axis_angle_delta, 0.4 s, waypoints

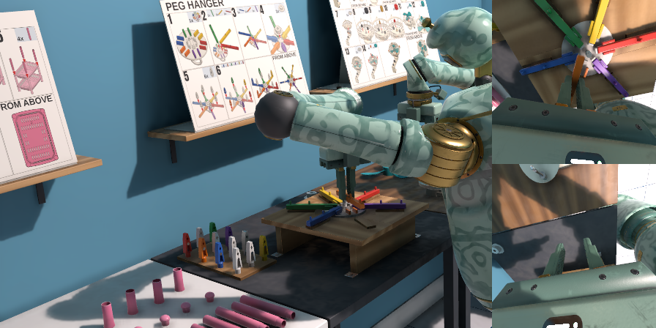R 410 -213 191, 1 0 -100, -100 0 -1, 36. L 414 133 151, 0 1 -100, -49 -87 -1, 11. Base. Camera -442 1325 610, 68 -69 -24, -72 -69 -9

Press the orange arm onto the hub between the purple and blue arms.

right position: 0.0 0.0 0.0
left position: -2.4 -0.2 -3.0; rotation: 0.33 -0.41 -0.85 0.9; gripper: 0.0
